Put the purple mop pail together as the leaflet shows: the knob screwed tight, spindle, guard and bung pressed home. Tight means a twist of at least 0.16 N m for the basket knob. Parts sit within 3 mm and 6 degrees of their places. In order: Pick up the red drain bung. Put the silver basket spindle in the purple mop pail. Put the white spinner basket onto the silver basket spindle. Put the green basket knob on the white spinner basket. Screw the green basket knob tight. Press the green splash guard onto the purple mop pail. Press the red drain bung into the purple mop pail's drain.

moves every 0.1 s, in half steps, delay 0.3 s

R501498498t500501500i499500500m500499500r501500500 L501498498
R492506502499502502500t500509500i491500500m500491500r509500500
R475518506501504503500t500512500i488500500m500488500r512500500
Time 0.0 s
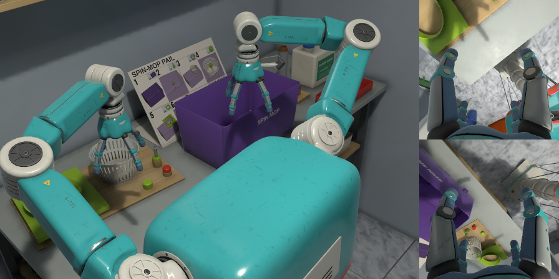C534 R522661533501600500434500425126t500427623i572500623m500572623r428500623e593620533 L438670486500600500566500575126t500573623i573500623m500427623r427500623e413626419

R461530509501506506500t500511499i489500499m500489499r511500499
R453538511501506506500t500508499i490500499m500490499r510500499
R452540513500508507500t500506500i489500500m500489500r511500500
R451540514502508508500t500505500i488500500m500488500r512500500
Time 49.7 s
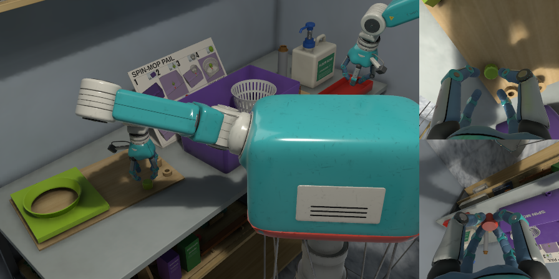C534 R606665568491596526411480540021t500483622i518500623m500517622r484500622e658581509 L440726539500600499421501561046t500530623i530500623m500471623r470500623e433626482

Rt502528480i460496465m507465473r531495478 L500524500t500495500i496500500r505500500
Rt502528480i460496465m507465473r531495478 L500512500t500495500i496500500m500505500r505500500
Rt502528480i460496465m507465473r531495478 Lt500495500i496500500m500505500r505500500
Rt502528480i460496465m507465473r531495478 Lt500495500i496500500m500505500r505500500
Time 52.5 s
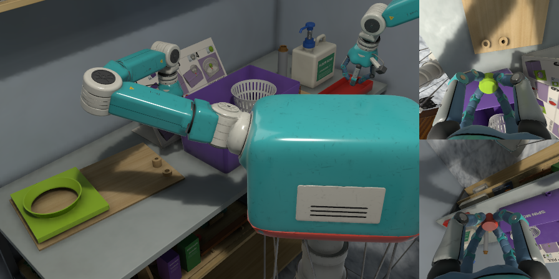C534 R606665568491596527411480540021t500483622i518500623m500517622r484500622e658581509 L466687566500600500404500527026t500519623i520500623m500480623r481500623e430630500

Rt502528480i460496465m508465473r531495478 L578480565502480499500
Rt502528480i460496465m508465473r531495478 L580486564502482499500e546506598
Rt502528480i460496465m508465473r531495478 L580492564500482500500e553504593
Rt502528480i460496465m508465473r531495478 L580498564500480500500e559506588
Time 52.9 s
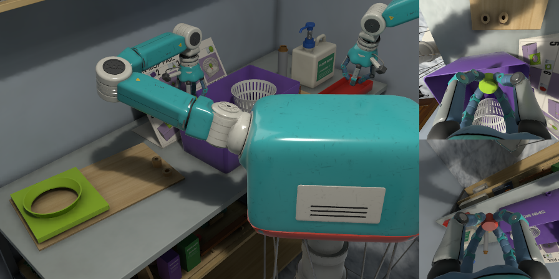C534 R606665568491596527411480540021t500483622i518500623m500517622r484500622e658581509 L480682578500600500401500514026t500519623i520500623m500480623r481500623e434633523

Rt502528480i460496465m508465473r531495478 L581506563500480500500
Rt502528480i460496465m508465473r531495478 L581510561502482499500
Rt502528480i460496465m508465473r531495478 L580516559502482499500
Rt502528480i460496465m508465473r531495478 L579522557502480499500r521499489
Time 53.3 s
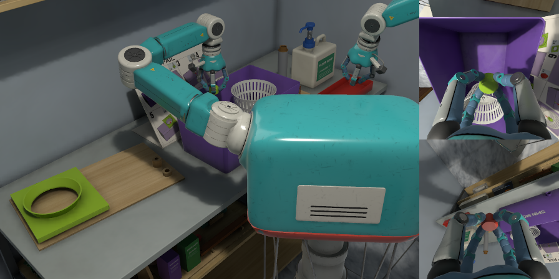C534 R606665568491596527411480540021t500483622i518500623m500517622r484500622e658581509 L499681595500600500400500498026t500519623i520500623m500480623r481500623e445634544

Rt502528480i460496465m508465473r531495478 L578530556502480499500
Rt502528480i460496465m508465473r531495478 L576536555502482499500
Rt502528480i460496465m508465473r531495478 L569544549499488498500
Rt502528480i460496465m508465473r531495478 L556548539500492500500
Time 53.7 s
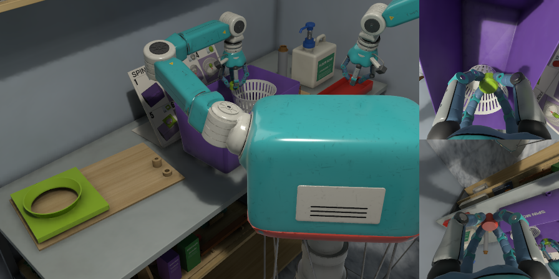C534 R606665568491596527411480540021t500483622i518500623m500517622r484500622e658581509 L517685608500600500401500484026t500519623i520500623m500480623r481500623e460637559

Rt502528480i460496465m508465473r531495478 L540544527
Rt502528480i460496465m508465473r531494478 L523532514502500499500
Rt502528480i460496465m508465473r531494478 L509514505
Rt502528480i460496465m508465473r531494478
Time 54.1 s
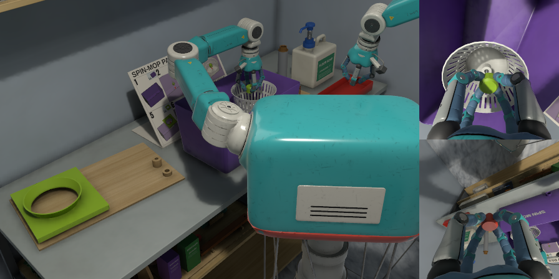C534 R606665569491596526411480540021t500483622i518500623m500517622r484500622e658581509 L531696618499600500403499475026t500519623i520500623m500480623r481500623e476643569

Rt502528480i460496465m508465473r531494478
Rt502528480i460496465m508465473r531494478
Rt502528480i460496465m508465473r531494478 Li480499490r521499489
Rt502528480i460496465m508465473r531494478
Rt502528480i460496465m508466473r531494478
Rt502528480i460496465m508466473r531494478
Rt502528480i460496465m508466473r531494478
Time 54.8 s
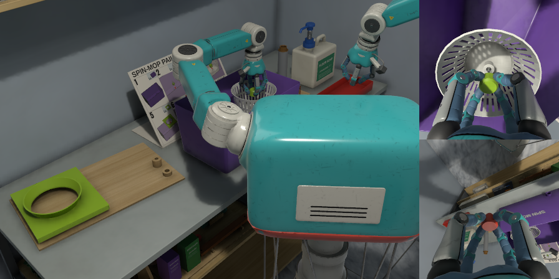C534 R606665568491596526411480540021t500483622i518500623m500517622r484500622e658581509 L533699620500600500403500476026t500519623i520500623m500480623r481500623e479645570

Rt502528480i460496465m508465473r531494478
Rt502528480i460496465m508465473r531494478 L498496496t500483491i480499490r521499489
Rt502528480i460496465m508465473r531494478 Li480499490r521499489
Rt502528480i460496465m508465473r531494478 Li480499490m501524486r521499489
Rt502528480i460496465m508465473r531494478 Li480499490m501524486r521499489
Rt502528480i460496465m508465473r531494478 Li480499490m501524486r521499489
Rt502528480i460496465m508465473r530494478 Li480499490m501524487r521499489
Rt502528480i460496465m508465473r530494478 L501508497i480499490m501524487r521499489
Rt502528480i460496465m508465473r530494478 L501522497i480499490m501524487r521499489
Rt502528480i460496465m508465473r530494478 L502530499i480499490m501524487r521499489
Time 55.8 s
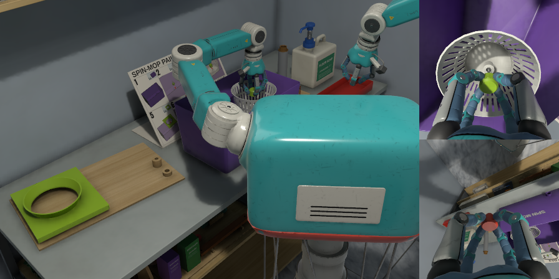C534 R606665568491596526411480540021t500483622i518500623m500517622r484500622e658581509 L532699619500600500403500476025t500519623i520500623m500480623r481500623e479645570

Rt502528480i460496465m508465473r530494478 L500530500i481499490m501524486r521499489
Rt502528480i460496465m508465473r530494478 L500524500i481498490m501524486r521499489
Rt502528480i460496465m508466473r530494478 L501518497i481498490m501524486r521498489
Rt502528480i460496465m508466473r530494478 L501518497i481498490m501524486r521498489
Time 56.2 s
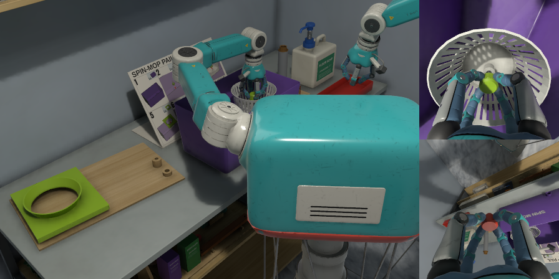C534 R606665568491596526411480540021t500483622i518500623m500517622r484500622e658581509 L533704619500600500403500476025t500519623i520500623m500480623r481500623e479647570

Rt502528480i460496465m508465473r530494478 L499516498i481498490m501524486r521498489
Rt502528480i460496465m508465473r530494478 L499510498i481498490m501524486r521498489
Rt502528480i460496465m508466473r530494478 Lt500481490i479498489m501526485r523498488
Rt502528480i460496465m508466473r530494479 Lt500479488i476498486m501529482r526498485
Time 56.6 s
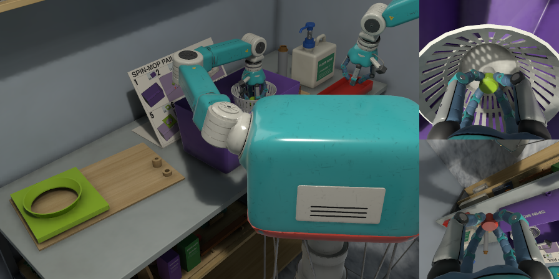C534 R606665568491596526411480540021t500483622i518500623m500517622r484500622e658581509 L533709620500600500403500476025t500519623i520500622m500480623r481500623e479650571

Rt502528480i460496465m508466473r530494479 Lt500477486i473498484m501531479r529499482
Rt502528480i460496465m508466473r530494479 Lt500478487i474498485m501531480r528498483
Rt502528480i460496465m508466473r530494479 L501506497500532500500t500479488i476498487m501529482r526498485
Rt502528480i460496465m508466473r530494479 L501506497500576500500i477498488m501529483r525498486
Rt502528480i460496465m508466473r530494479 L499506498500600500500t500480489i477498488m501528483r525498486
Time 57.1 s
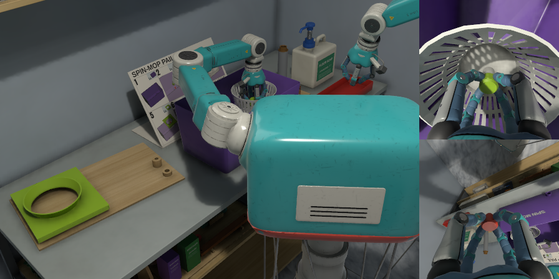C534 R606665568491596527411480540021t500483622i518500623m500517622r484500622e658581509 L533709620500600500403500476025t500518623i519500622m500480622r481500623e479650571

Rt502528480i460496465m508466473r530494479 L501506497498606501500i478498488m501528484r524498487
Rt502528480i460496465m508466473r530494479 L501506497499608503500t500481489i478498488m501527484r524498487
Rt502528480i460496465m508466473r530494479 L499506498501610502500i478498488m501527484r524498487
Rt502528480i460496465m508466473r530494479 L498506496500610500500i478498489m501527484r524498487
